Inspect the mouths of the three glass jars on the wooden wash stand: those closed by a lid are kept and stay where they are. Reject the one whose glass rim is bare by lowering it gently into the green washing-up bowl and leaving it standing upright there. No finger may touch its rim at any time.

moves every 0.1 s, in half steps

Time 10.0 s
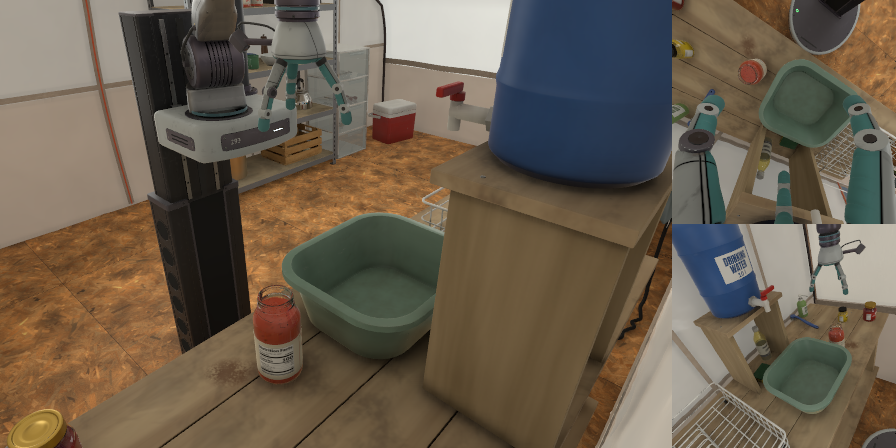C529 R485543414499600501567500574119t500431623i559534623m441534623e455475460

R498500500t500501500i499500500m501500500
R496508494t500510500i491495500m509495500
R491524484t500510503i487493504m513493504
R485544471t500503500i497498500m503498500
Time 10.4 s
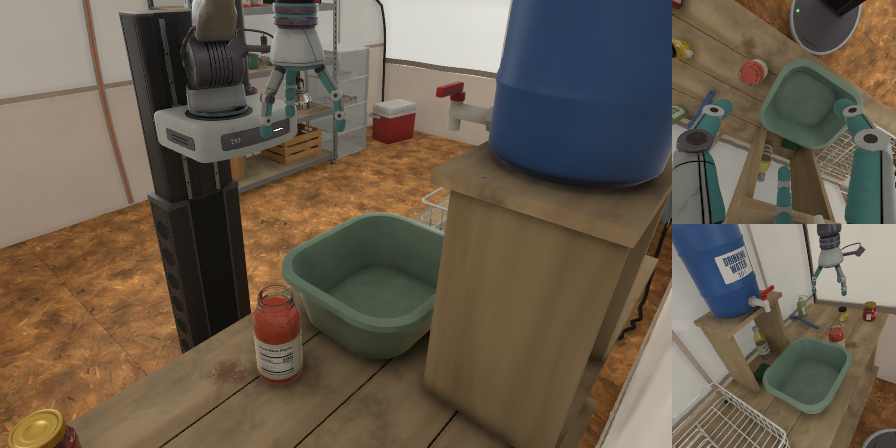C529 R485545413499600501567500574107t500439624i552530624m448530624e455476459

R480562461t500501499i499499499m501499499
R478578451t500499498i501501498m499501498
R474588447t500502499i499500499m501500499
R474594445t500508501i491495501m509495501
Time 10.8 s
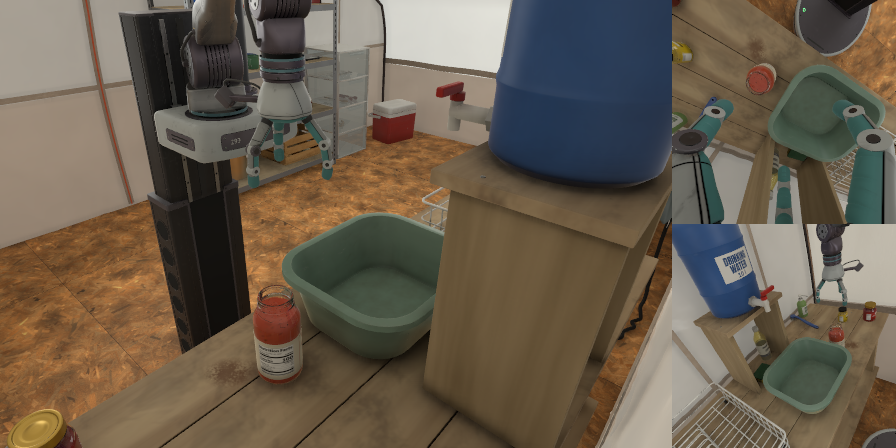C529 R480563402499600501567500574104t500440623i551529624m449529624e456482450

R474594447498500498500t500523501i472484499m528484499
R476596449t500508501i491495501m509495501
R476598453t500493499i509505499m491505499
R480596459i517510499m483510499
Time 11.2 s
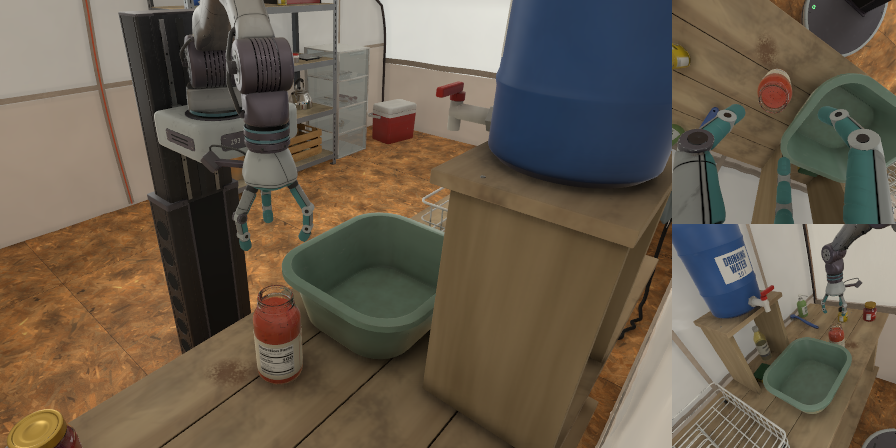C529 R475583392500600501567500574087t500447624i543525625m457525625e456494438

R485590469i512507498m488507498
R489574480
R494554490
R498532496
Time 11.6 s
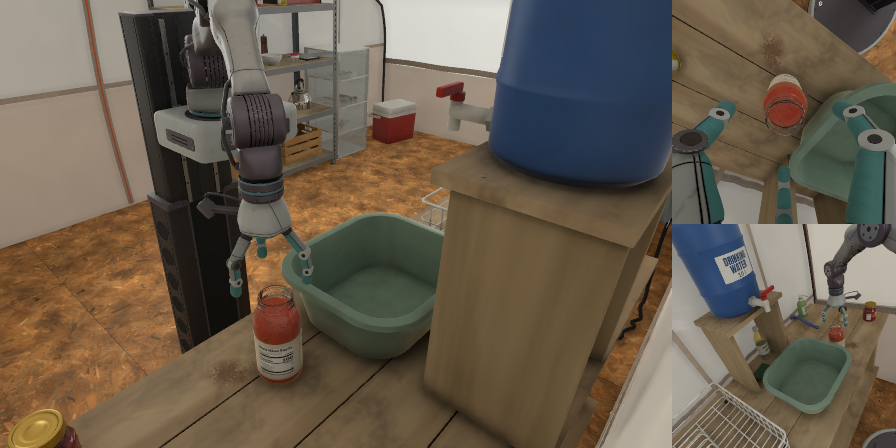C529 R474597388500600501567500574103t500442624i550529623m450529623e457505431

R498514500
hold
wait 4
R498498502
hold
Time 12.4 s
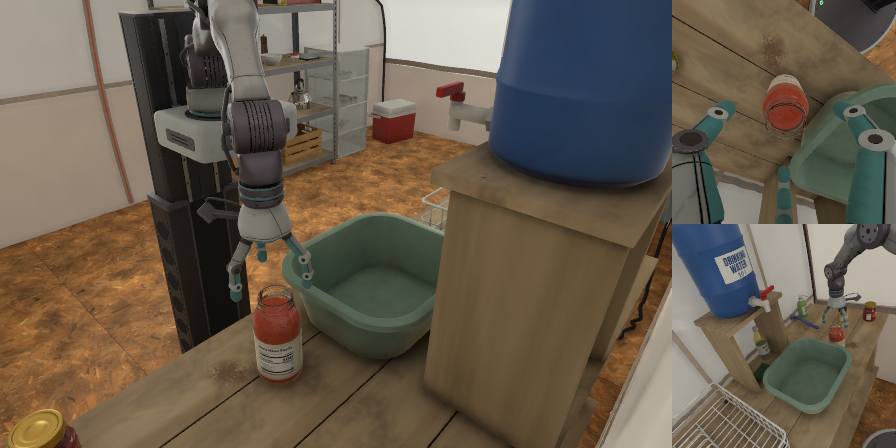C529 R474598388500600500567500574103t500442623i550529623m450529623e457506430

hold
R498500500
R502512500
R504528500500498500500
R506546500
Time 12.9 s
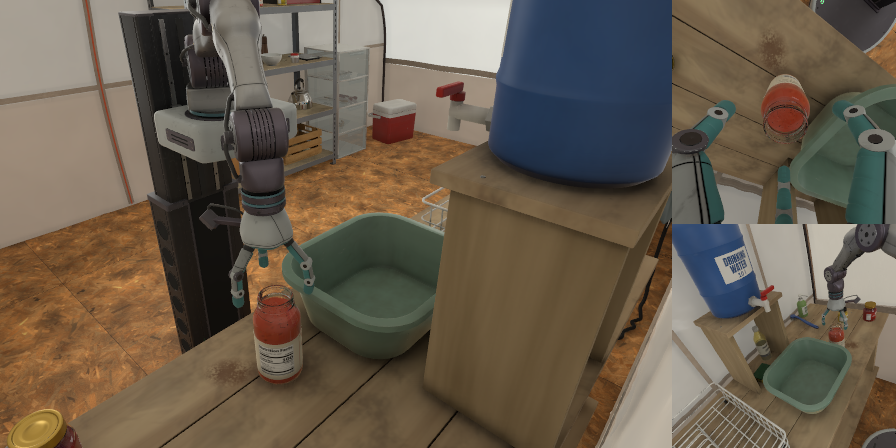C529 R474602388500600501567500574103t500442623i550529623m450529623e458508430

R506558500
R504562500
R500558502
R498546502
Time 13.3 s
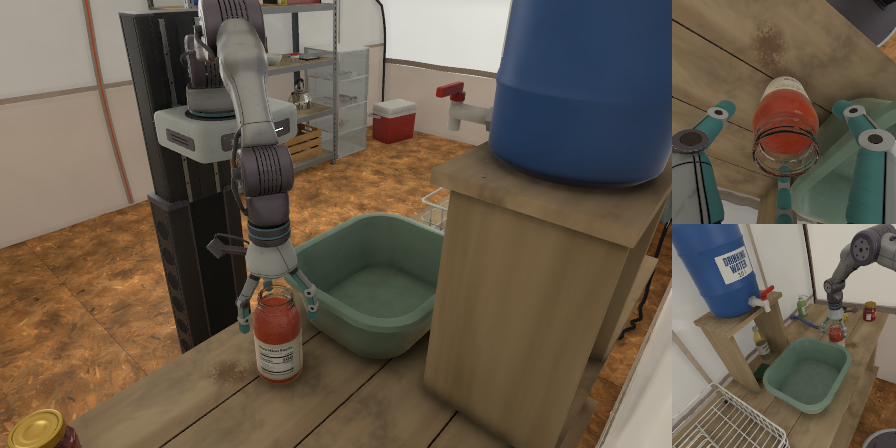C529 R475613388500600501567500575103t500442623i550529623m450529623e459517427

R498534502498498500500
R498518502
hold
hold
R498498500
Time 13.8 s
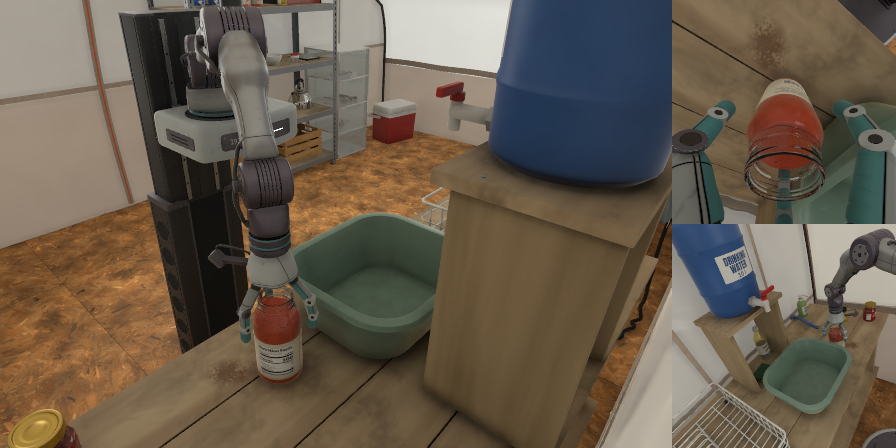C529 R475617388500600500566500575103t500442623i550529623m450529623e460520426

hold
Rt500513500i490494500m510494500
hold
Ri490494500m510494500
Rt500504500i490494500m510494500
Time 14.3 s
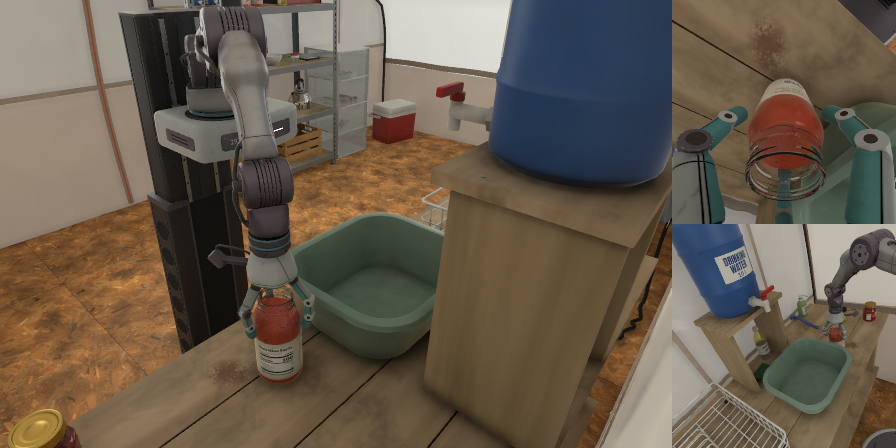C529 R475617388500600500566500575079t500454624i540523623m460523623e460520426

Rt500502500i490494500m510494500
Rt500503500i496498500m504498500
Rt500506500i501500500m499500500
Rt500508500
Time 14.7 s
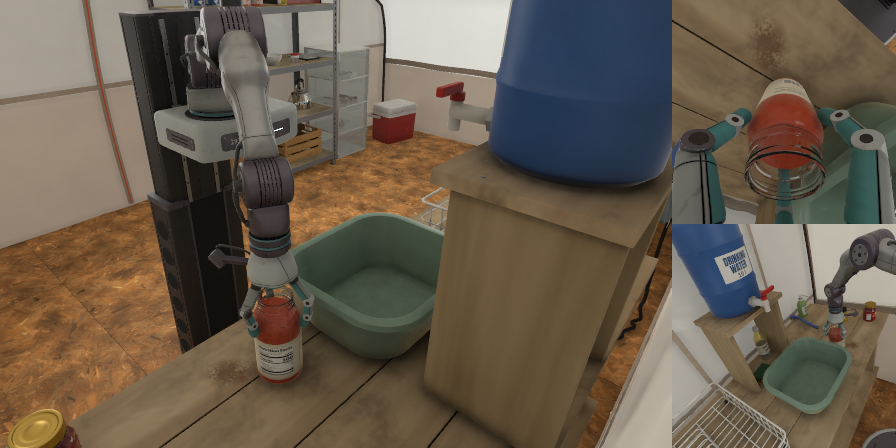C529 R475617388500600500566500575072t500459624i537522623m462522623e460520426

Rt500500499i494497500m506497500
Rt500509498i479488495m521488495
Rt500522494i464479486m536479486
Rt500531490i458476478m542476479
R498490500
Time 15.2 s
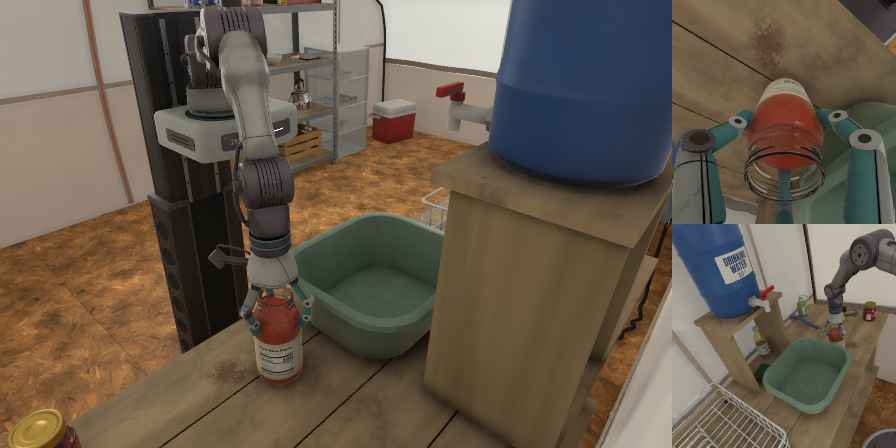C529 R475617388500600500566500575067t500461623i535520623m464521623e460520426

R498476500t500529491
R498452500i460477479
R498430502
R498406502
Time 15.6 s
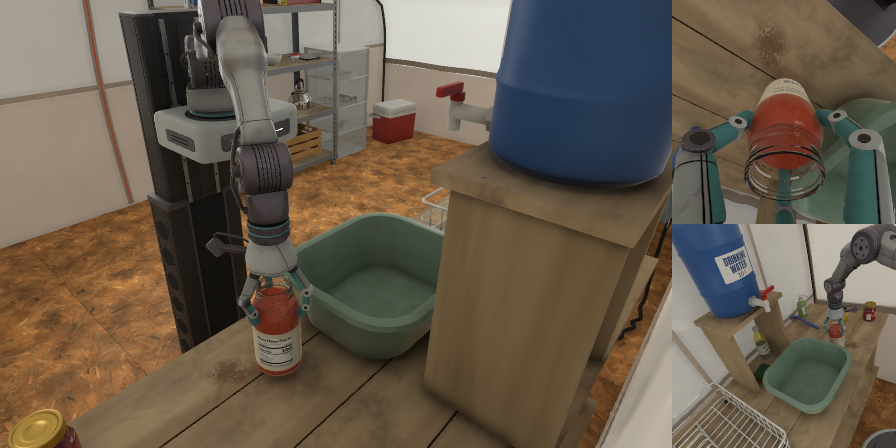C529 R475610388500600500566500575067t500461623i535520623m464521623e459514428

R500392504500500500500
R502390506
R506398512500498500500
R511412516500496500500
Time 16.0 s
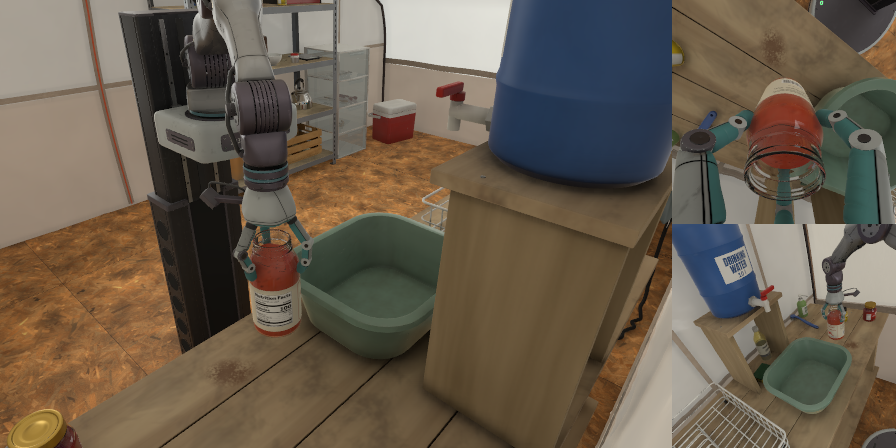C529 R476590389500600500566500575067t500461623i535520623m464521623e457501433

R515432517500494500500
R513456515
hold
hold
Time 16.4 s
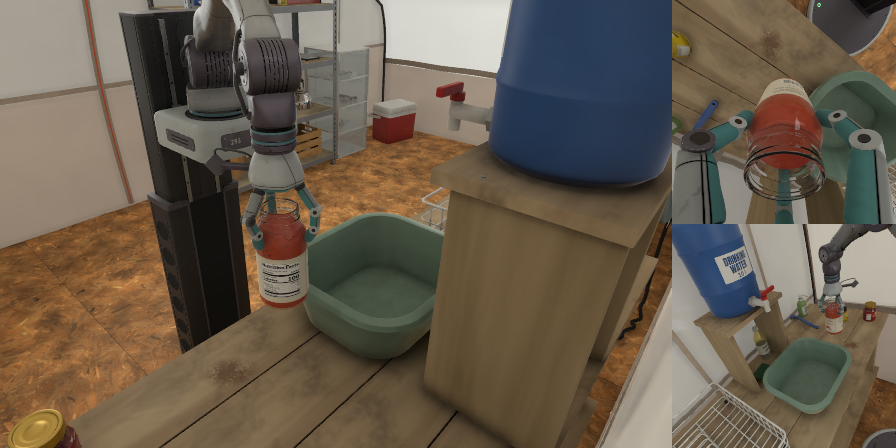C529 R479581391500600500564500577067t500461623i535520623m464521623e458495437

hold
hold
R509494516500494500500
R523494531500490500500
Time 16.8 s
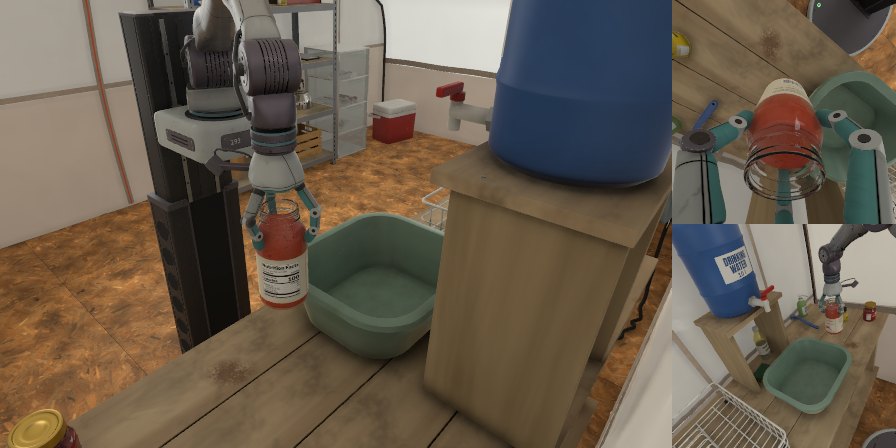C529 R479581392500600500563500578067t500461623i535520623m464521623e458495438

R540492548500484500500
R553492562500480500500
R565492573500476500500
R569494581500472500500
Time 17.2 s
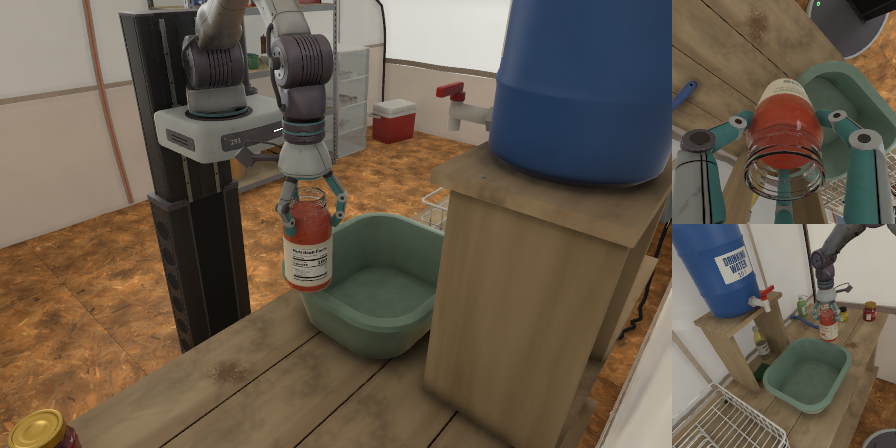C529 R489580403500600500552500585067t500461623i535520623m464521623e464491444

R572498585500470500500
R572506585500470500500
R567528577500472500500
R559552566500474500500
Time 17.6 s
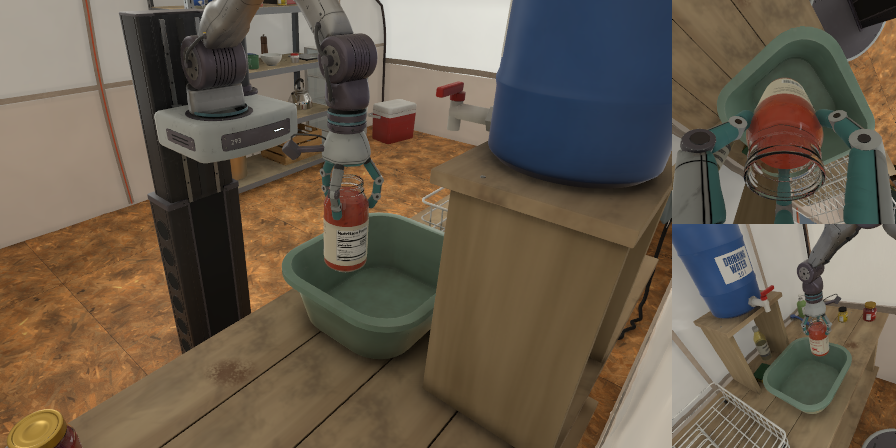C529 R504583420500600500533500594067t500461623i535520623m464521623e472490452

R540576548500480500500
R525588531500488500500
R509590516500494500500
R500582506
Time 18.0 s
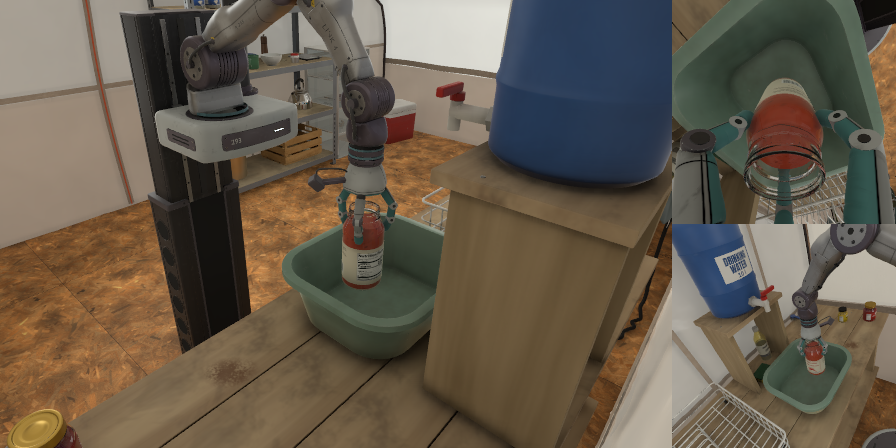C529 R511601427500600500524500597067t500461623i535520623m464521623e482500451

R496568502
R496554500
R498538500
R496526500
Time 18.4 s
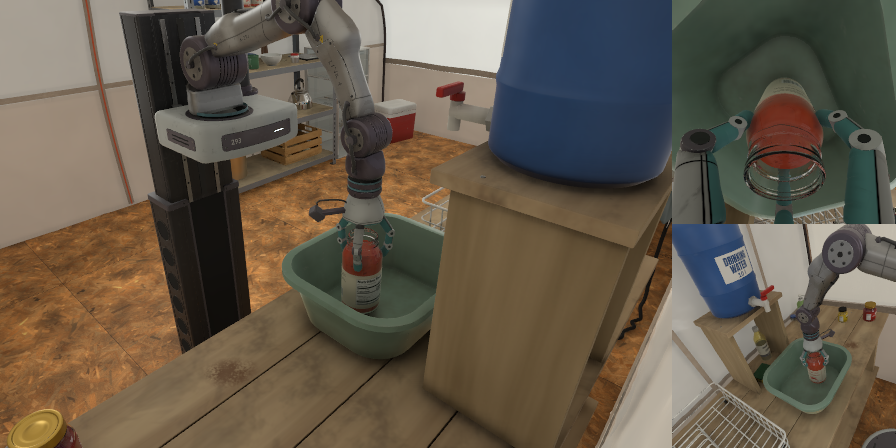C529 R511614427500600500523500597067t500461623i535520623m464521623e485509448

R498516500
R496510500
hold
hold
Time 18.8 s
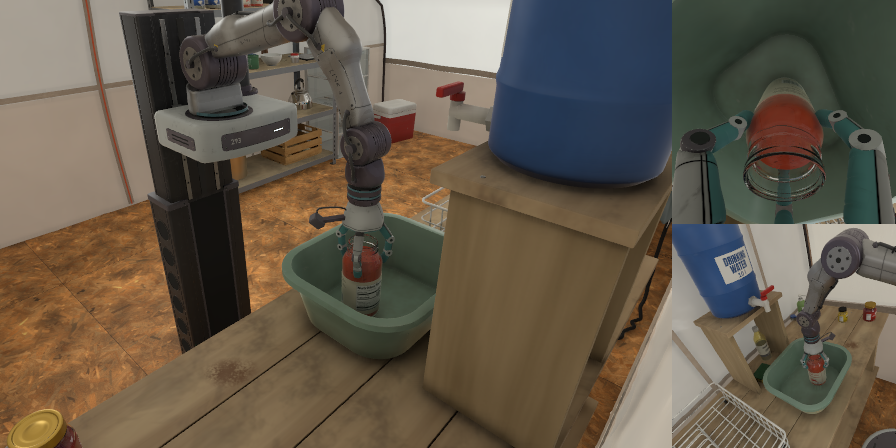C529 R511617427500600500523500597066t500461623i535520623m464521623e486512448

hold
R496504500t500515497i478487494m523486494
Rt500499500i500500501m500500501
Rt500498500i502501500m498501500
Rt500496500i503502500m497502500
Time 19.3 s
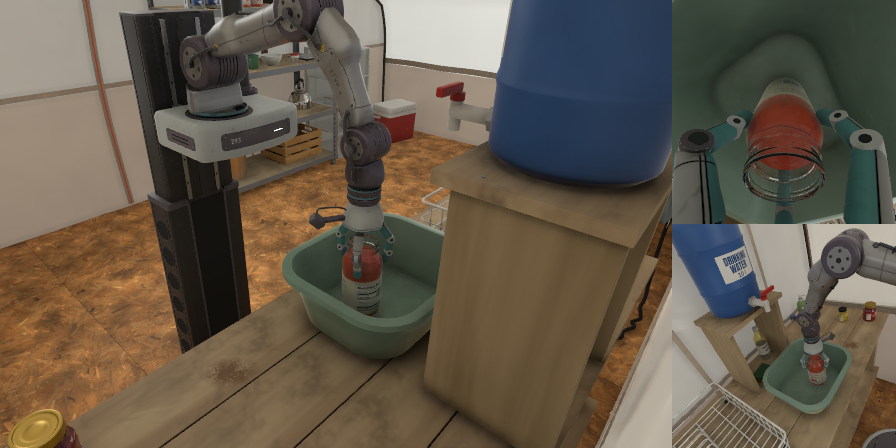C529 R511617427500600500523500597071t500459623i536521623m462522623e486512447

R498502500t500490500i508505500m492504500
Rt500483500i513507500m487508500
Rt500488500i510506500m491505500
hold
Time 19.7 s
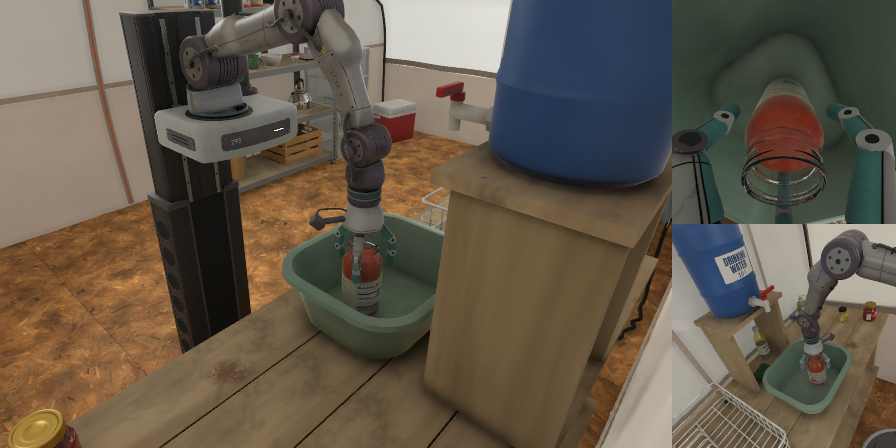C529 R511617427500600500523500597097t500445623i547527623m452528623e486512447

hold
Rm501500500
hold
hold
R496490500
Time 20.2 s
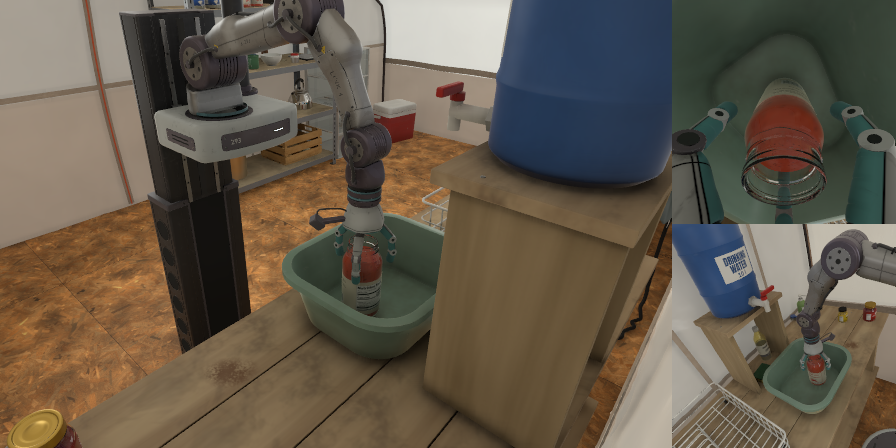C529 R511617427500600500523500597098t500444623i548528623m452528623e486512447

R496474500t500501500
R498450500
R498428500
R496410500
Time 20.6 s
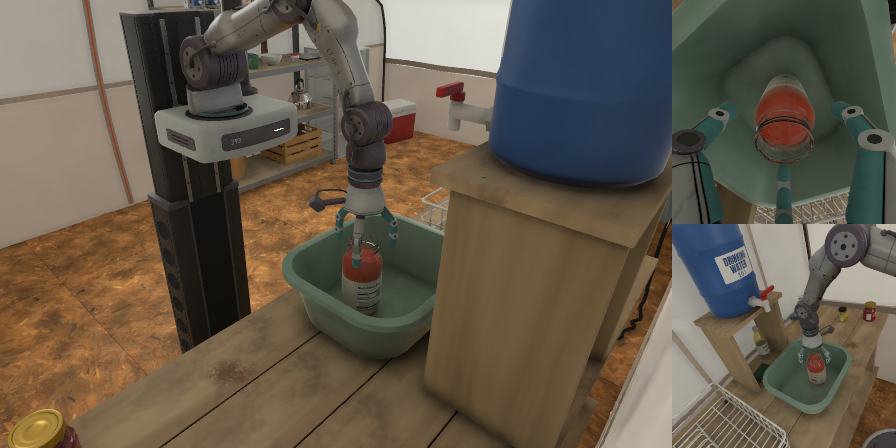C529 R511606427500600500523500597098t500445623i548528623m452528623e484505449

R494396500
R488392506
R479398515
R473416521
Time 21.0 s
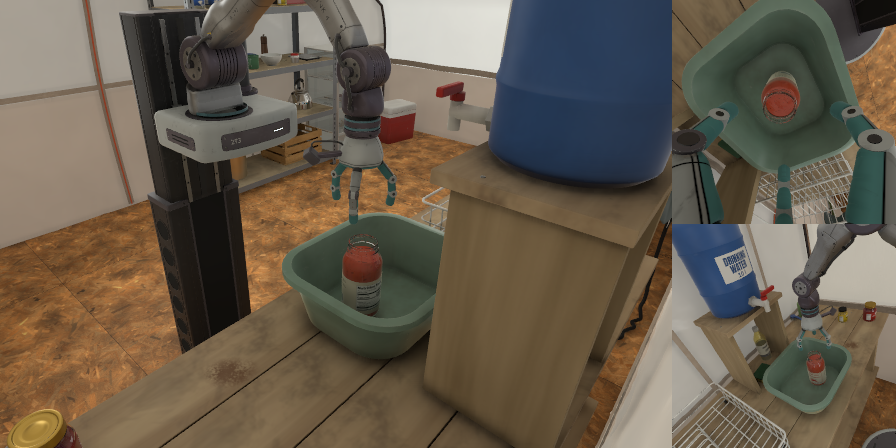C529 R509585429500600500523500597098t500445623i548528623m452528623e477491456

R471438521
R479462517
R488484506
hold
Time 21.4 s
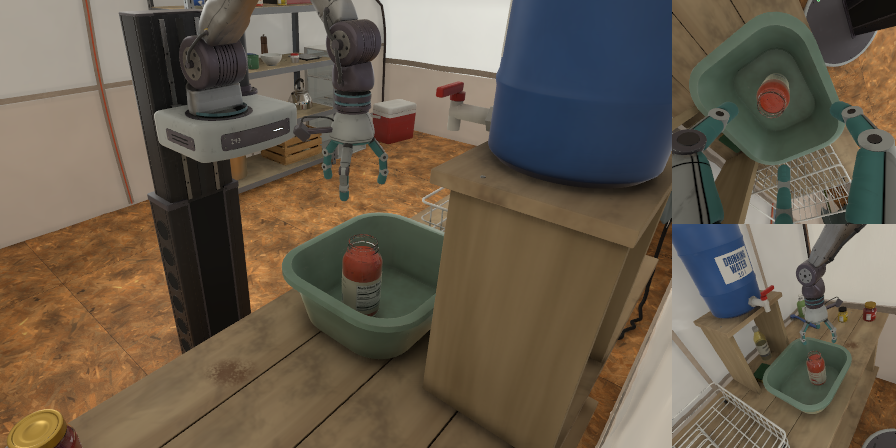C529 R505578432500600500523500597098t500445623i548528623m452528623e472484460

R498500498
hold
hold
hold
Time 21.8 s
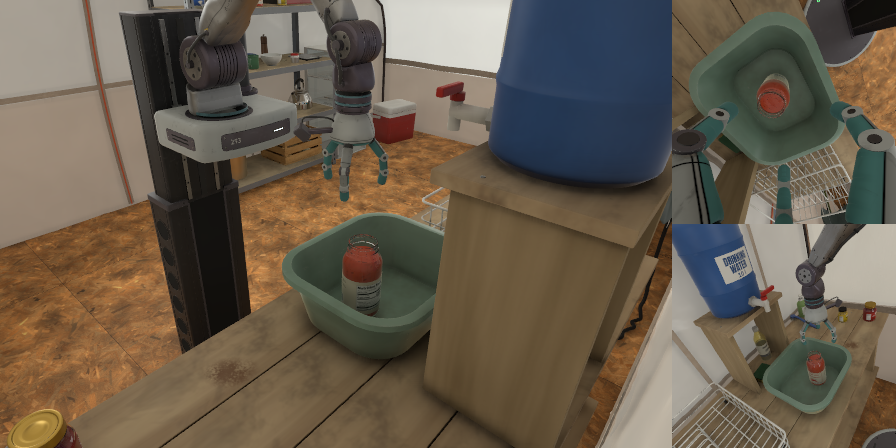C529 R505579432500600500523500597098t500445623i548528623m452528623e472484460

hold
hold
hold
hold
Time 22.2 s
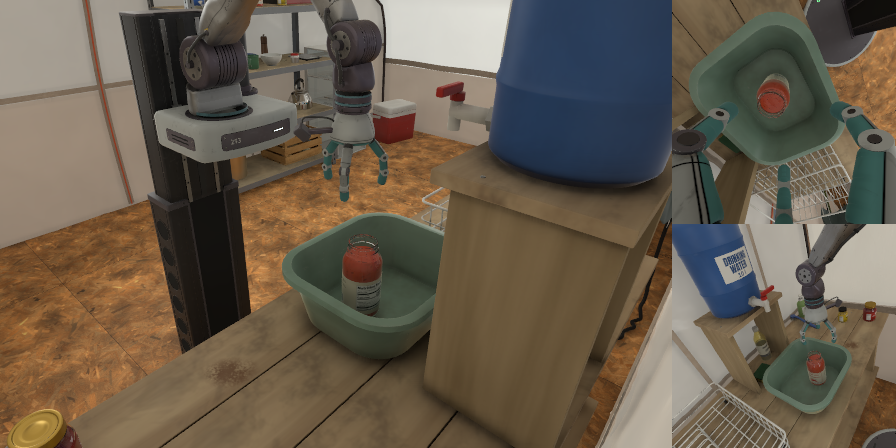C529 R505579432500600500523500597098t500445623i548528623m452528623e472484460

done
